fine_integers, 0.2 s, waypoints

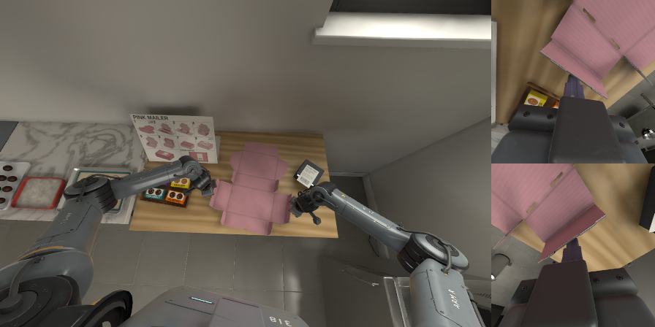R 366 -206 92, 0 0 -100, 88 -47 0, 0. L 366 232 92, 0 0 -100, -89 -46 0, 0. Base. Head 12 69. Camera 215 12 974, 36 8 -93, 21 -98 0
36577,-20564,9208,26920,16145,0,0,36599,23232,9202,-26854,16244,12,0,0,0,0,2085,11988

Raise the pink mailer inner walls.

36551,-12945,11720,26924,16146,130,0,36609,15560,11664,-26887,16194,-162,31,25,-11,5,2106,11987
